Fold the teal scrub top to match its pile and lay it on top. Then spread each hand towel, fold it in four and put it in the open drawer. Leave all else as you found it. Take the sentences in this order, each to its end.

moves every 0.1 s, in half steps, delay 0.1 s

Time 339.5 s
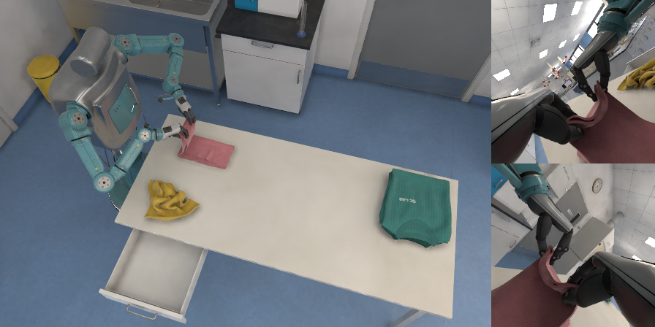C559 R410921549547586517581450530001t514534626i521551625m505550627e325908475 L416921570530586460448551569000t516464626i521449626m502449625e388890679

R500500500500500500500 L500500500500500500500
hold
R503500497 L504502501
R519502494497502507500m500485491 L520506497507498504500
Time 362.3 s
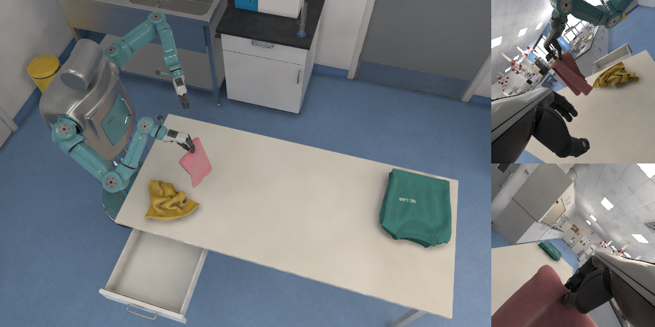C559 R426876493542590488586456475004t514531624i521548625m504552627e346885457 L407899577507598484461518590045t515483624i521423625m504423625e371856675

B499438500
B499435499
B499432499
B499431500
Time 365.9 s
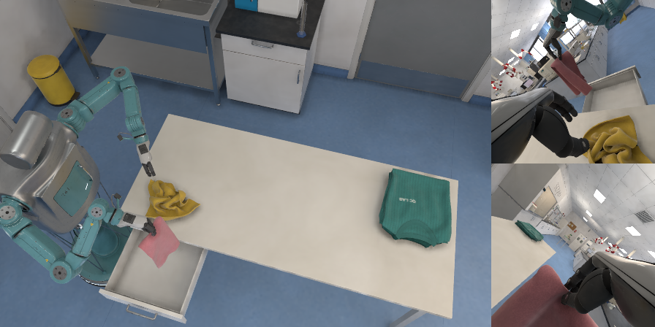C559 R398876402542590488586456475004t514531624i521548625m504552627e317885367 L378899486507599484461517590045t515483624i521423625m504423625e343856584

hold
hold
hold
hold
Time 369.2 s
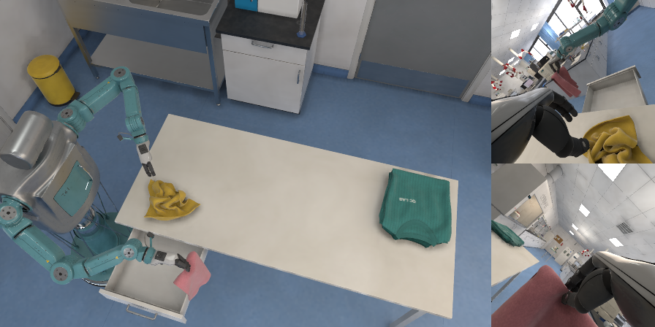C559 R433895370562576482573435479003t514532624i521549625m504552627e316890368 L378899486507599484461517590045t515483624i521423625m504423625e343856584

R530528477499500494500
R526528480498500492500
R522528481
R519530485497500495500
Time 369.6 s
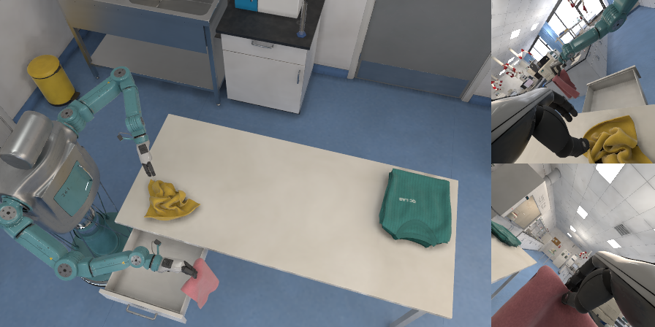C559 R439901366565574482571432479003t514532624i521549625m504552627e318890373 L378899486507599484461517590045t515483624i521423625m504423625e343856584

R514528489497500495500
R507530496499500494500
R501530498
R500532500
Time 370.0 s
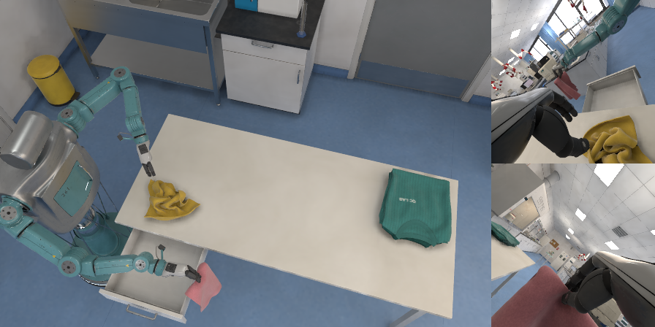C559 R441908364568571481568430480003t514532624i521549625m504552627e319892377 L378899486507599484461517590045t515483624i521423625m504423625e343856584

R500530498
R498532500
R498532500
R496534501
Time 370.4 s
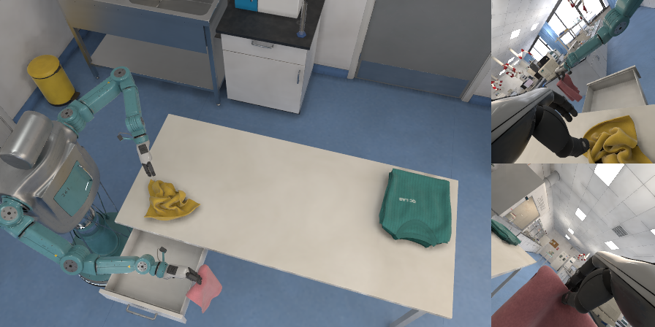C559 R441913364568571481568430480003t514532624i521549625m504552627e319894379 L378899486507599484461517590045t515483624i521423625m504423625e343856584

R494534501
R493532504
R484524504
R473518508
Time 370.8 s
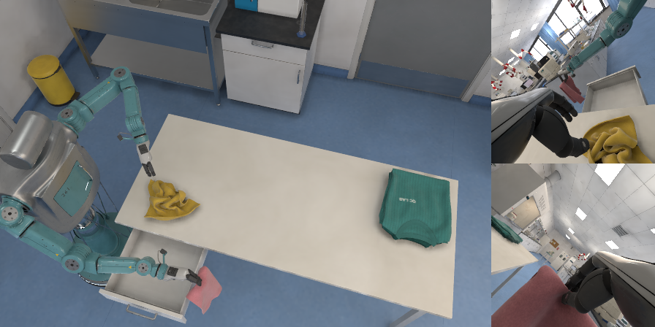C559 R439921365568571481568430480003t514532624i521549625m504552627e318899382 L378899486507599484461517590045t515483624i521423625m504423625e343856584

R467516510
R465516510e463530482
R465516510e465526481
R465516510500500498500
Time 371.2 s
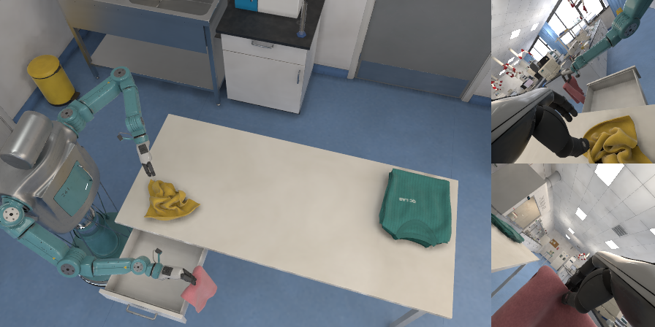C559 R433924367568571481568429480003t514532624i521549625m504552627e312904379 L378899486507599484461517590045t515483624i521423625m504423625e343856584

R465516510
R465514510
R463514509500500502500
R461516509
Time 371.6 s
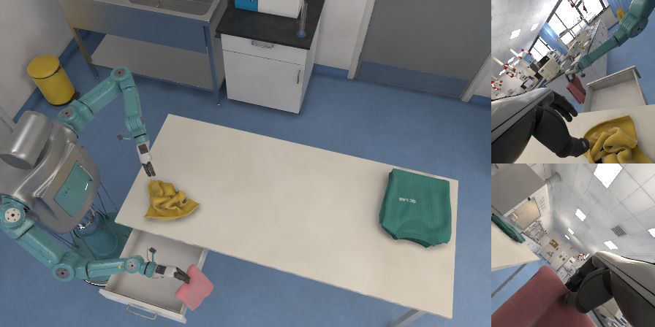C559 R426927369568571480568429480003t514532624i521549625m504552627e305910377 L378899486507599484461517590045t515483624i521423625m504423625e343856584

R461516511500500502500
R461516511
R461516511500500502500
R460516511
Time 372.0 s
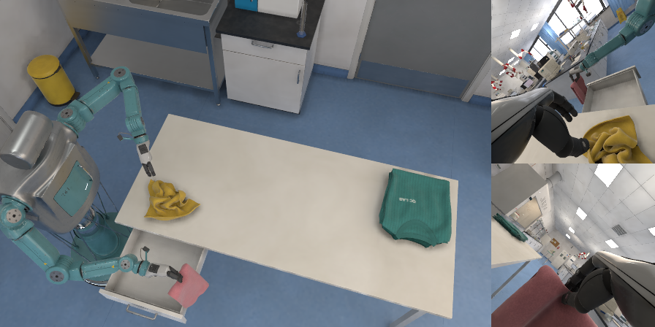C559 R417931371567572481569430480003t514532624i521549625m504552627e297914375 L378899486507599484461517590045t515483624i521423625m504423625e343856584

R460516513500500502500
R460518511501500504500e464510488
R460520511501500504500e466506485
R461520511501500504500e467508489
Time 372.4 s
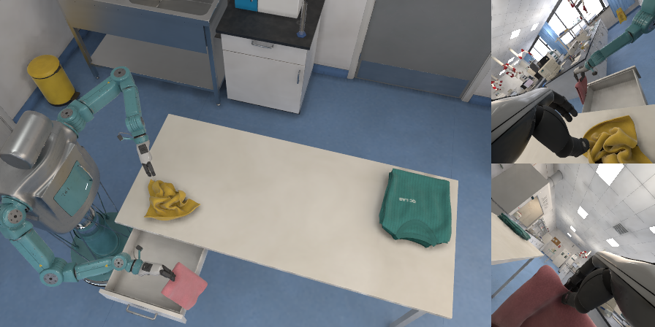C559 R408935374565573481570432480003t514532624i521549625m504552627e287918372 L378899486507599484461517590045t515483624i521423625m504423625e343856584

R462520513501500506500e468510495
R460522513501500506500
R460522511501500506500
R461524511503500505500
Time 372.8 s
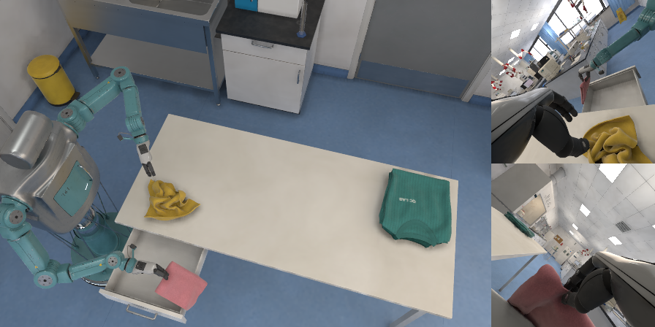C559 R399939376562576482573435479003t514532624i521548625m504552627e280920372 L378899486507599484461517590045t515483624i521423625m504423625e343856584

R463524510503500505500
R465524510501500506500
R477516505
R490506502500500502500
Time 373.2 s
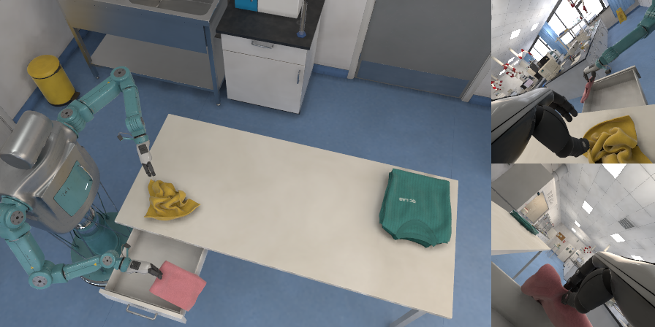C559 R393944378560578483575438478003t514532624i521548625m504552627e276921372 L378899486507599484461517590045t515483624i521423625m504423625e343856584

hold
hold
hold
hold
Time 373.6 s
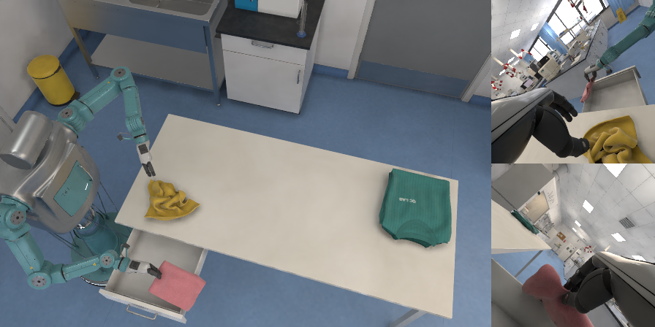C559 R392944378559579483575438478003t514532624i521548625m504552627e275921372 L378899486507599484461517590045t515483624i521423625m504423625e343856584

hold
hold
hold
hold
R485514506501500504500
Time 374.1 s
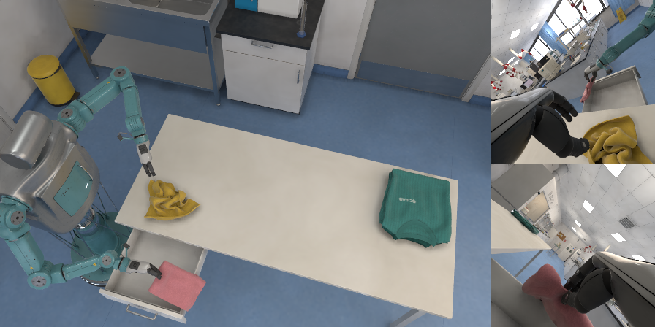C559 R392944378559579483575438478003t514532624i521548625m504552627e275921372 L378899486507599484461517590045t515483624i521423625m504423625e343856584

R471526509502500508500
R463532510502500510500
R465532510502500510500
R467532510502500510500t505537483e478498493
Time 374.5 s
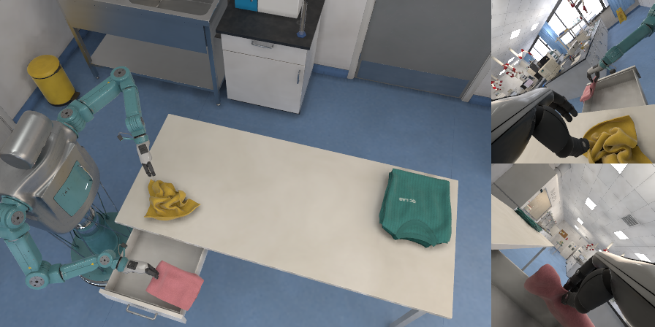C559 R387948380556581484578442477003t514532624i521548625m504552627e271922372 L378899486507599484461517590045t515483624i521423625m504423625e343856584

R467532510504500509500
R469532509504500509500
R469532509502500510500
R471530509502500510500
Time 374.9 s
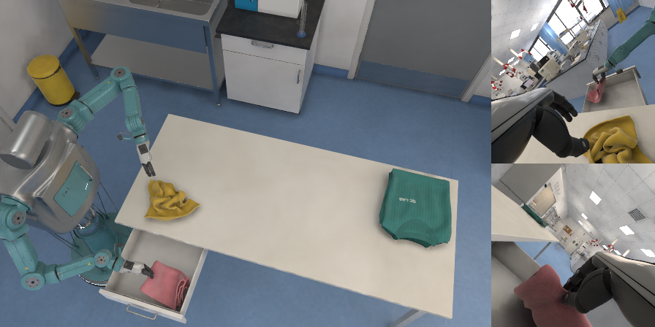C559 R379956382550586486582448476003t514532624i521548625m504552627e266922371 L378899486507599484461517590045t515483624i521423625m504423625e343856584

R473530508502500510500
R475530506502500510500m501484491
R473530506502500510500
R475530508504500509500
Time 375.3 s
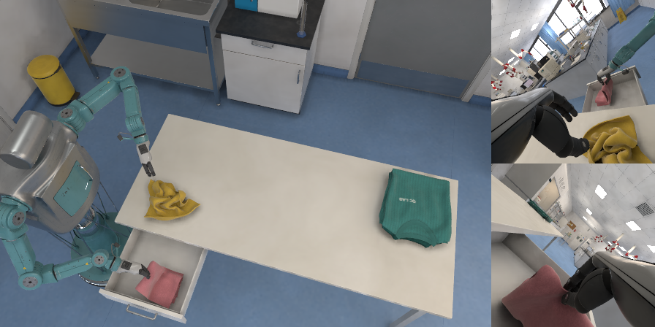C559 R373963384544589487585454475003t514532624i521548625m504552627e262923371 L378899486507599484461517590045t515483624i521423625m504423625e343856584

R477528507504500509500
R477528507502500510500
R479526507502500510500
R481524506502500510500
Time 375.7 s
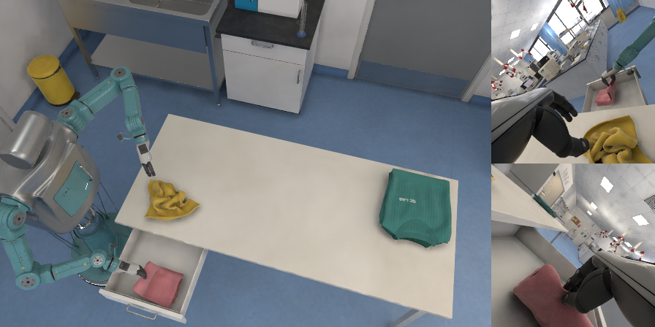C559 R369968385538592489588460474003t514532624i521548625m505551627e261923371 L378899486507599484461517590045t515483624i521423625m504423625e343856584

R481524504502500510500
R482522504502500510500
R482522504502500508500e498496492
R484520504502500508500e498496492
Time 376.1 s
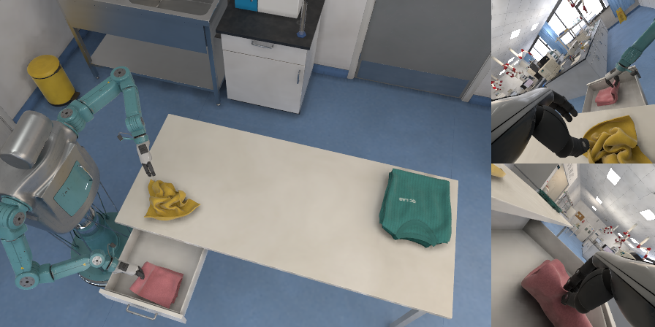C559 R364973386532594491590466473003t514532624i521547625m505551627e259923371 L378899486507599484461517590045t515483624i521423625m504423625e343856584

R484520504502500508500
R485520506504500509500
R487518505504500509500
R488516503502500508500
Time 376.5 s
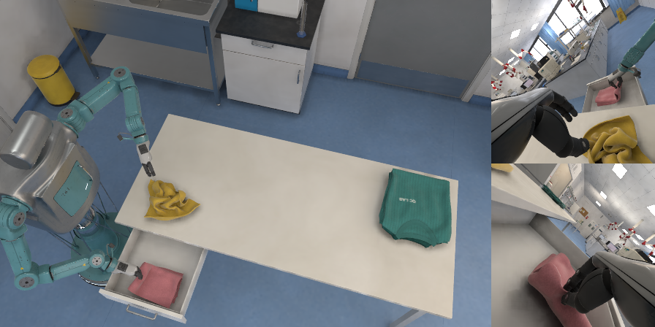C559 R360978388526596493592473473003t514531625i521547625m505551627e259922371 L378899486507599484461517590045t515483624i521423625m504423625e343856584

R486516503501500506500
R487516505501500506500
R489514505502498508500
R488512503502498508500
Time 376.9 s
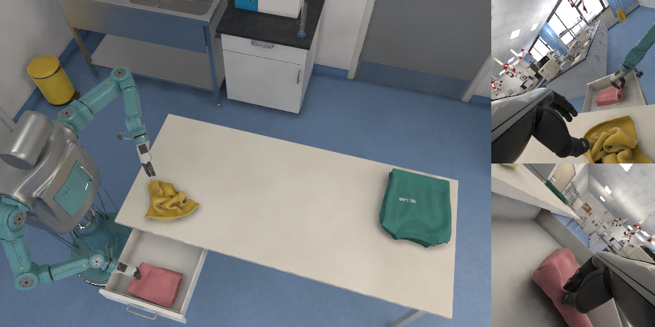C559 R358982389522597494593477473003t514531625i521547625m505551627e259922371 L378899486507599484461517590045t515483624i521423625m504423625e343856584

R490510502501500506500
R492506502
hold
R500500500
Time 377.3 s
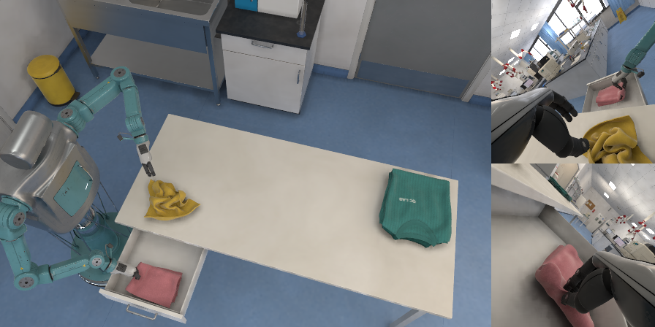C559 R356983389519598495594481473002t514531625i521547624m505551627e258922371 L378899486507599484461517590045t515483624i521423625m504423625e343856584

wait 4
R500500502
hold
hold
hold
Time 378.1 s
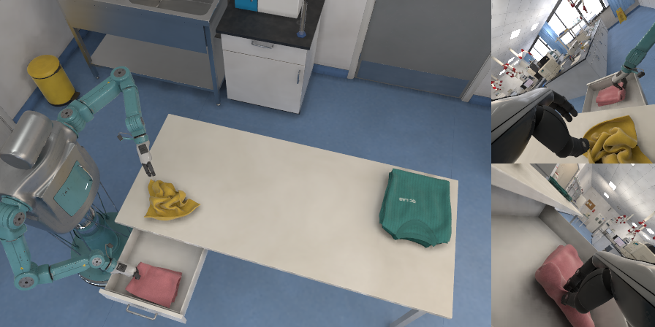C559 R356983389519598494594481473002t514531625i521547624m505551627e258922371 L378899486507599484461517590045t515483624i521423625m504423625e343856584

R498502500t505533486i497482490m500488493
R498504500500500502500t503515495i499500499m499503498
R496506501t502494499i500524502m500523501
R496504501500500502500t501486500i500530502m501522500
R496504501t501481500i500525499m502517498
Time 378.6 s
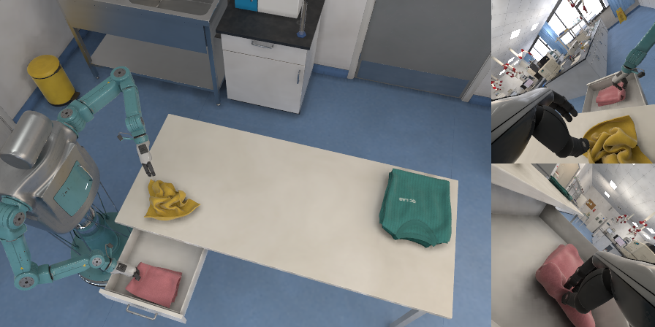C559 R355984389518598495594481473015t515531624i521560626m503563627e258922371 L378899486507599484461517590045t515483624i521423625m504423625e343856584

R498502500502500501500t500487500i500513498m502510498
R496502501t500496500i500503499m501505500
R498500500500500502500
R498500500501500504500
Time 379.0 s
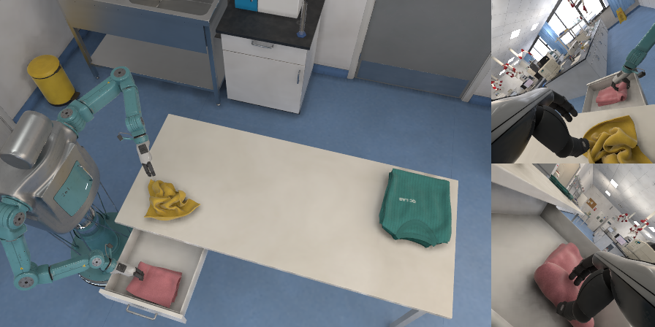C559 R355985389517598496595482473046t515516624i521578625m504576625e258922371 L378899486507599484461517590045t515483624i521423625m504423625e343856584

R498500500i500499500
R498500500500500502500
R496500501500500502500
R498500500500500502500
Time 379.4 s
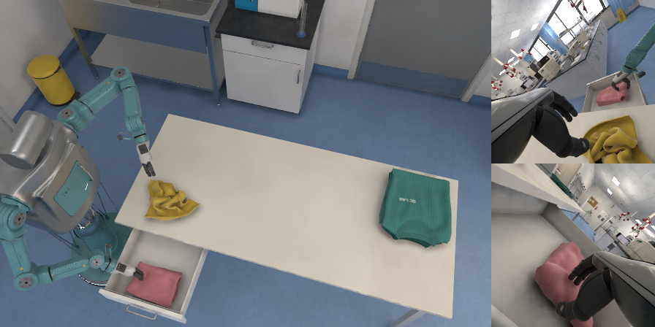C559 R354985390515599496595485473045t515516624i521577625m504577626e258922370 L378899486507599484461517590045t515483624i521423625m504423625e343856584

R498500500500500502500
R496496501500500502500
R494494501500500502500
R494492501501500504500
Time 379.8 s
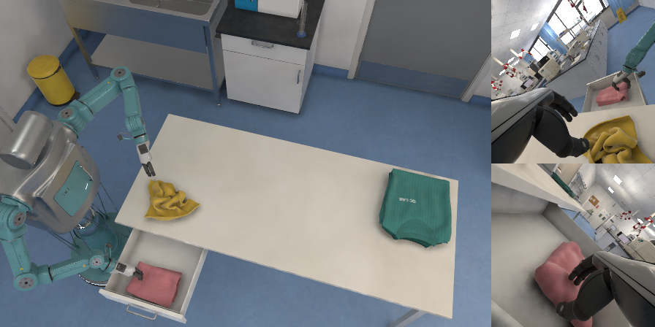C559 R353984390514599497595486473045t515516624i521577625m504577626e258922370 L378899486507599484461517590045t515483624i521423625m504423625e343856584

R496488501
R500482500
R500478500
R500470500
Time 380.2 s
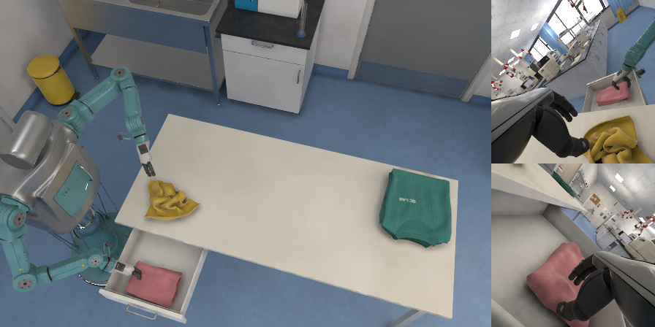C559 R353981390512599497595488472045t515516624i521577625m504577626e258921368 L378899486507599484461517590045t515483624i521423625m504423625e343856584

R500464500
R500460500
R500458500e506486480
R500456502500496500500
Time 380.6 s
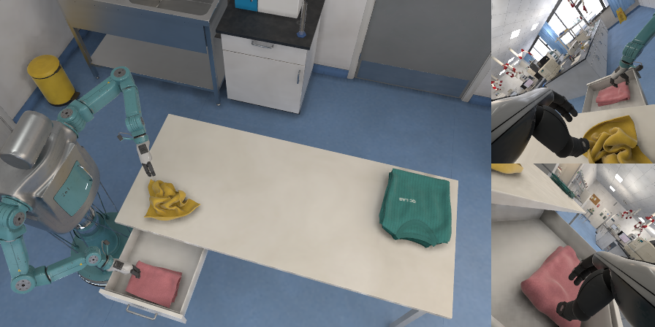C559 R353974390512599497595487472045t515516624i521577625m504577626e258919365 L378899486507599484461517590045t515483624i521423625m504423625e343856584

R499456502500492498500
R497456505500490498500
R497454507500490498500
R498450509500490498500
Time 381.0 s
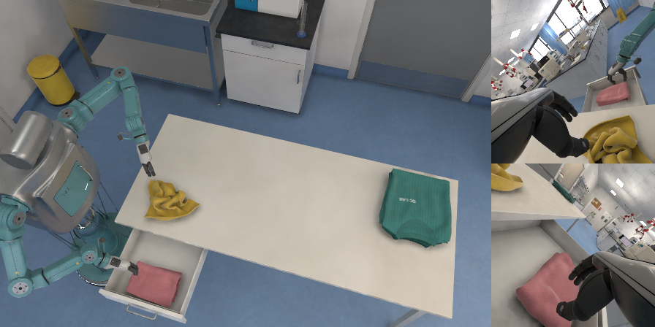C559 R352964391513599497597486478045t515516624i521577625m504577626e258915361 L378899486507599484461517590045t515483624i521423625m504423625e343856584

R496448511499492496500
R495446513499492496500
R495444515500490498500
R495442515500490498500
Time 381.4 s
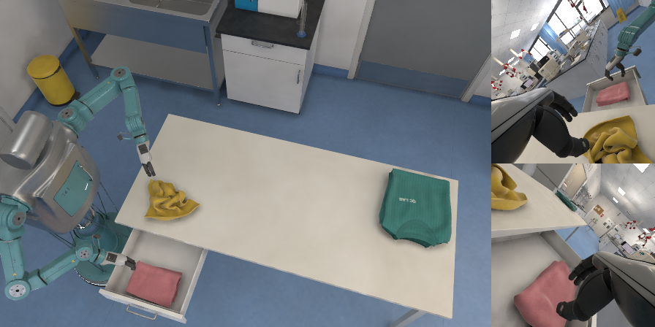C559 R351953393516599498597484484045t515516624i521577625m504577626e259912357 L378899486507599484461517590045t515483624i521423625m504423625e343856584

R495446513500490498500
R496466509
hold
hold
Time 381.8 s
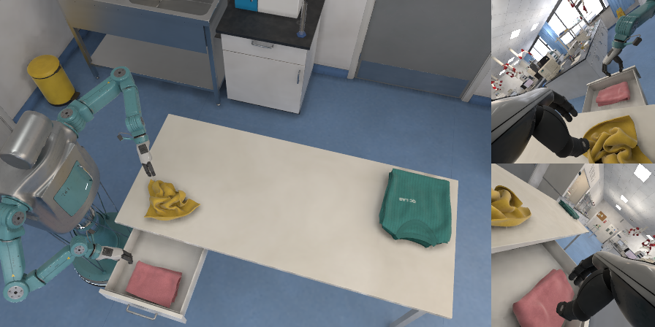C559 R351944396517598498598483490045t515516624i521577625m504577626e260910355 L378899486507599484461517590045t515483624i521423625m504423625e343856584

R500500500
hold
R502498510499494496500t500502500i500499500m500499499
R506494525494482491500t500508499i500495499m500497499
R509490539491472490500t500502500i500499500m500499500
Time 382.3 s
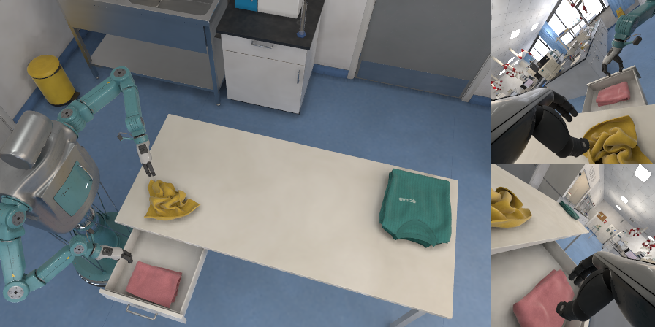C559 R351944397519598498598481493044t515517624i521576625m504576625e260910355 L378899486507599484461517590045t515483624i521423625m504423625e343856584

R509490541491470488500t500508499i500495500m500497500
R509492541491470488500t500498501i500501501m500499501
R509494541491470488500
R509494541491468488500i500502500m500501500e513494493
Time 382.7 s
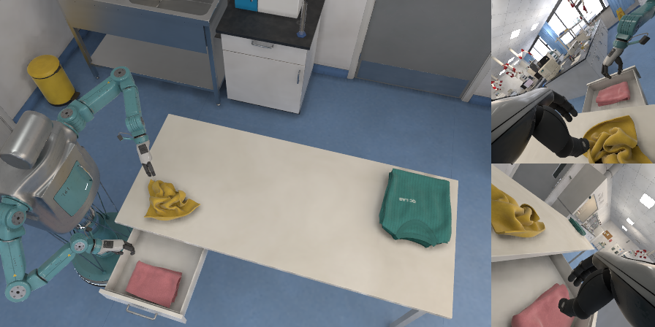C559 R353942405527596496596474513035t515523624i521573625m504574625e261910356 L378899486507599484461517590045t515483624i521423625m504423625e343856584

R507496539491468488500e513492493
R507496537491470486500e511494495
R507498537493470487500
R507498537493470487500
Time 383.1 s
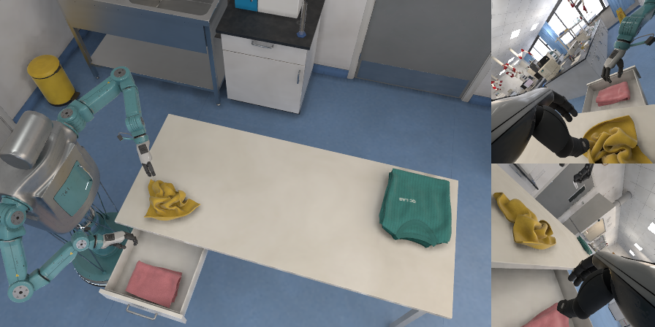C559 R355941413537593497587467536040t515520625i521574625m504575625e264910355 L378899486507599484461517590045t515483624i521423625m504423625e343856584

R507500537491470488500
R507500537491470488500
R505500538491470488500
R505500538491472488500
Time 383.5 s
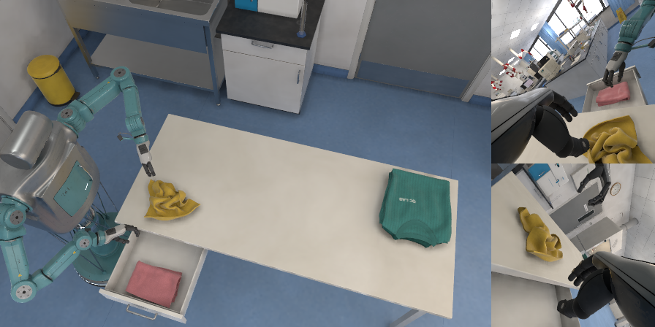C559 R357940422546589500572462558040t515519625i521574625m504575625e269908354 L378899486507599484461517590045t515483624i521423625m504423625e343856584

R505502538487476489500
R504504536486478491500
R504504536486480491500
R504506536486480491500
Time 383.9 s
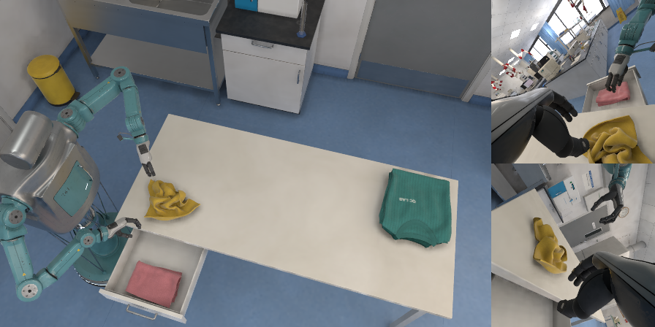C559 R358941429552585501559463572040t515519625i521574625m504575625e273909355 L378899486507599484461517590045t515483624i521423625m504423625e343856584

R502508536484480491500
R502510536484480491500
R502510536486480491500
R502512536486480491500
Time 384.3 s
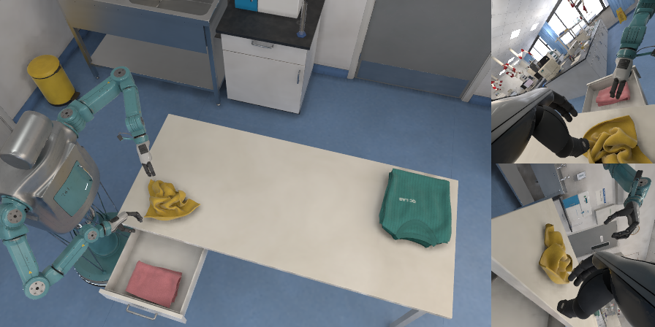C559 R359942438559581499544469584040t515519625i521574625m504575625e280910359 L378899486507599484461517590045t515483624i521423625m504423625e343856584

R502514536484480491500
R502514536484480491500
R502516534486480491500
R501516533486480491500
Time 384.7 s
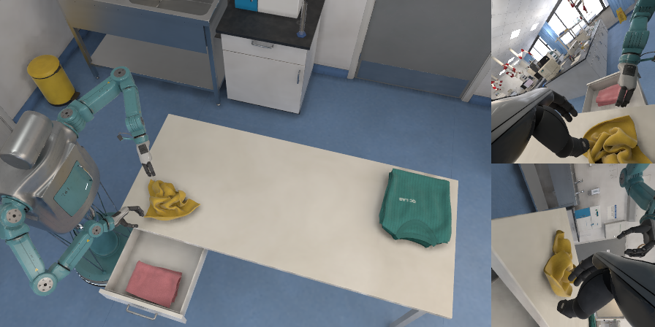C559 R360945445564577499529477593040t515519625i521574625m504575625e286910362 L378899486507599484461517590045t515483624i521423625m504423625e343856584

R499518533486480491500
R499520533484480491500
R499520533484480491500
R500516525488484493500
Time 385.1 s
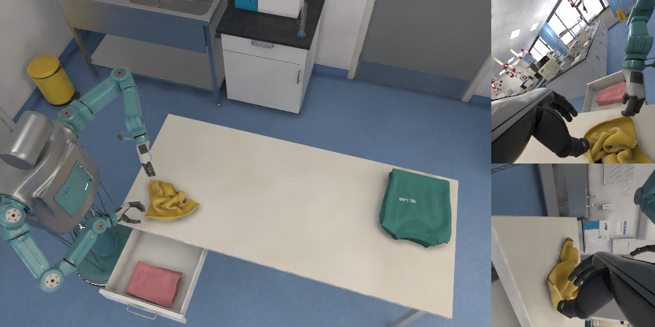C559 R360948452569573500516485598040t515519625i521574625m504575625e291910364 L378899486507599484461517590045t515483624i521423625m504423625e343856584

R499508515
hold
hold
hold
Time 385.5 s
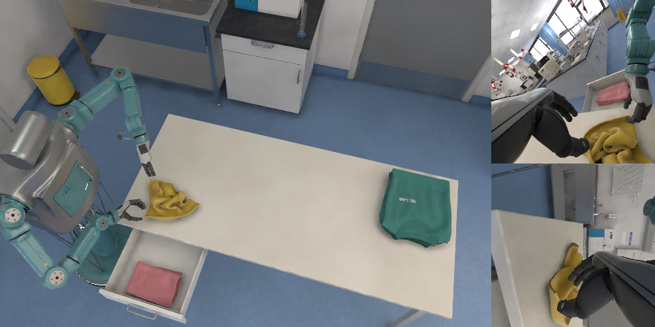C559 R360950455571570501508490599040t515519625i521574625m504575625e294910366 L378899486507599484461517590045t515483624i521423625m504423625e343856584

R504506499
R510512498
R512516499
R512516499
R512516499
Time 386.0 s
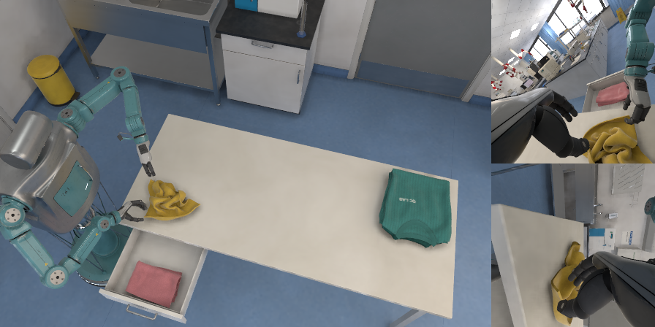C559 R362953455571570501508490599040t515519625i521574625m504575625e294910367 L378899486507599484461517590045t515483624i521423625m504423625e343856584

R512518497
R512516499
R512516499
R512516499
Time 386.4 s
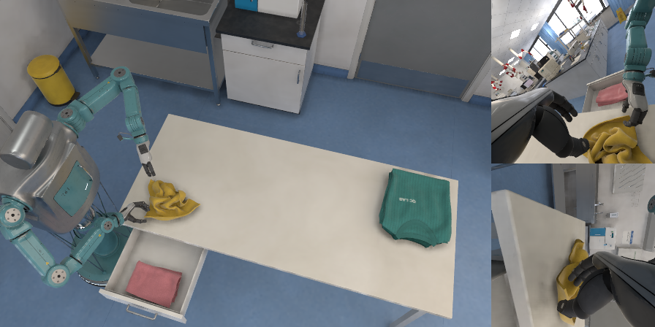C559 R365956455571570501508490599040t515519625i521574625m504575625e295911368 L378899486507599484461517590045t515483624i521423625m504423625e343856584

R512514499
R508508498
hold
R500502500
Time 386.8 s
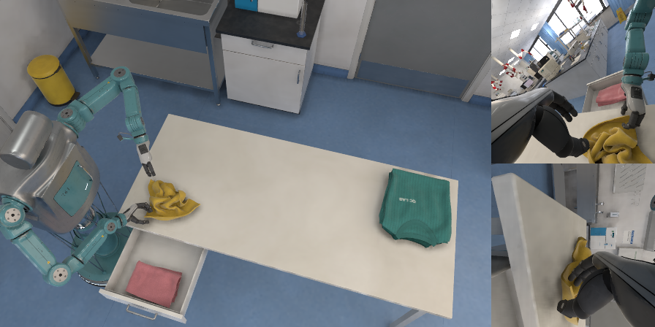C559 R367959454571570501508490599040t515519625i521574625m504575625e296911369 L378899486507599484461517590045t515483624i521423625m504423625e343856584

hold
R500500500
Rt500506500i500495500m500495500
R500500500
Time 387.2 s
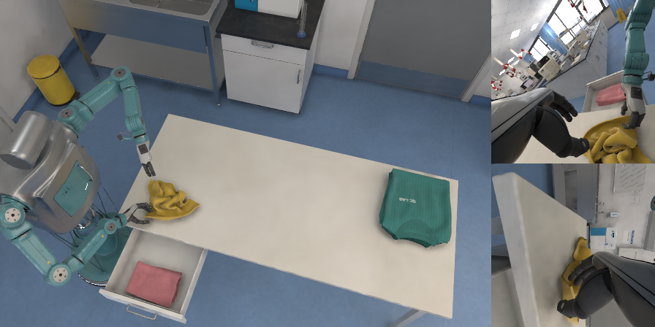C559 R367959454571570501508490599040t515520625i521574625m504575625e296911369 L378899486507599484461517590045t515483624i521423625m504423625e343856584

Rt500506500i500495500m500495500
R500500502t500506500i500495500m500495500
Rt500505500i500495500m500495500
Rt500505500i500495500m500495500
